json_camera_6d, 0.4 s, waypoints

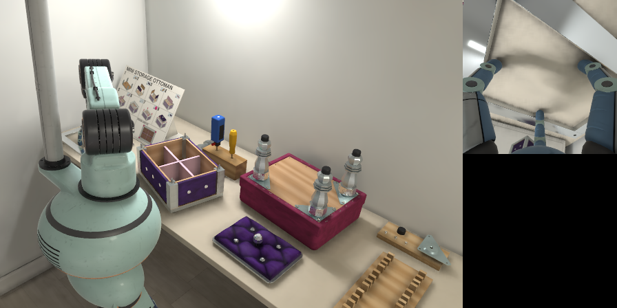R -601 -57 1764, -7 85 51, -73 -39 56, 132, tips 0 -74 146, 64 37 146, -64 37 147. Base. Camera 903, 6 -86 -51
{"arm": {"position": [-0.601, -0.057, 1.764], "rotation": [-0.677, 0.341, -0.652, -0.733, -0.391, 0.557], "gripper": 0.132, "thumb": [0.000, -0.074, 0.146], "index": [0.064, 0.037, 0.146], "middle": [-0.064, 0.037, 0.147]}, "base": [0.000, 0.000, 0.000]}

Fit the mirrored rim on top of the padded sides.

{"arm": {"position": [-0.601, -0.056, 1.765], "rotation": [-0.677, 0.343, -0.651, -0.733, -0.390, 0.557], "gripper": 0.142, "thumb": [0.000, -0.092, 0.141], "index": [0.081, 0.047, 0.140], "middle": [-0.077, 0.044, 0.143]}, "base": [0.000, 0.000, 0.000]}
